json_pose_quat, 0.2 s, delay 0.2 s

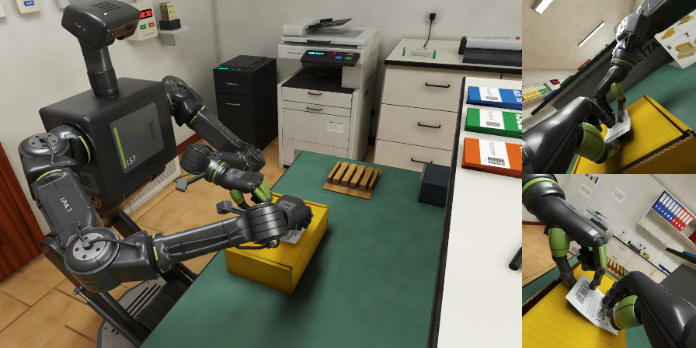R 527 -13 895, -7 34 -94, 1 94 34, 5, tips 16 37 124, 21 57 125, 4 57 125, -12 58 122, -27 61 109. L 462 -9 910, 54 -1 -84, -84 0 -54, 13, tips 15 -26 124, 15 -64 125, 6 -44 74, -10 -40 66, -22 -39 59. Base. Camera 798 -637 1460, -40 75 -52, 89 44 -5
{"right": {"position": [0.527, -0.013, 0.895], "rotation": [0.036, 0.000, -0.984, -0.175], "gripper": 0.005, "thumb": [0.016, 0.037, 0.124], "index": [0.021, 0.057, 0.125], "middle": [0.004, 0.057, 0.125], "ring": [-0.012, 0.058, 0.122], "little": [-0.027, 0.061, 0.109]}, "left": {"position": [0.462, -0.009, 0.910], "rotation": [0.195, -0.679, 0.678, -0.202], "gripper": 0.013, "thumb": [0.015, -0.026, 0.124], "index": [0.015, -0.064, 0.125], "middle": [0.006, -0.044, 0.074], "ring": [-0.010, -0.040, 0.066], "little": [-0.022, -0.039, 0.059]}, "base": [0.000, 0.000, 0.000]}

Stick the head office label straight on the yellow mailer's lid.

{"right": {"position": [0.526, -0.014, 0.890], "rotation": [0.037, 0.000, -0.984, -0.173], "gripper": 0.014, "thumb": [0.013, 0.028, 0.125], "ring": [-0.012, 0.059, 0.122], "little": [-0.027, 0.060, 0.109]}, "left": {"position": [0.443, -0.005, 0.909], "rotation": [0.143, -0.682, 0.703, -0.142], "gripper": 0.012, "thumb": [0.015, -0.027, 0.124], "index": [0.015, -0.066, 0.125], "ring": [-0.010, -0.040, 0.067], "little": [-0.021, -0.039, 0.059]}}
